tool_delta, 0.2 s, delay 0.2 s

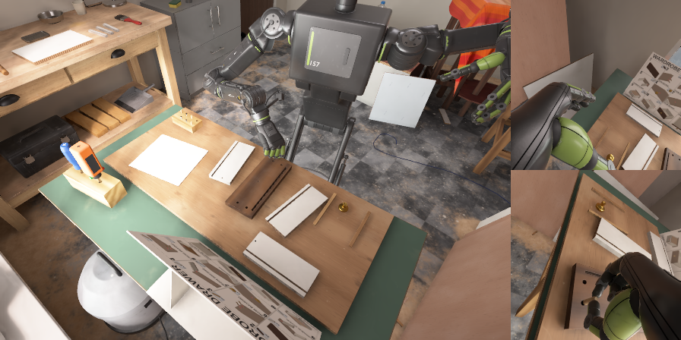R 75 712 712, 0 100 0, 60 1 -80, 0, tips 18 34 107, 19 52 108, 7 45 64, -10 42 58, -22 41 52. L 456 337 531, -73 68 -4, -23 -19 95, 96, tips 15 12 123, 21 -106 124, 4 -106 125, -13 -107 122, -28 -104 102. Base. Camera 1594, 1 74 67, 100 -1 0

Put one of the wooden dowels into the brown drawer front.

R499500503500500500501t500504498i501496497m500500500r500500500l500500500 L500500500500500500500 B500500500
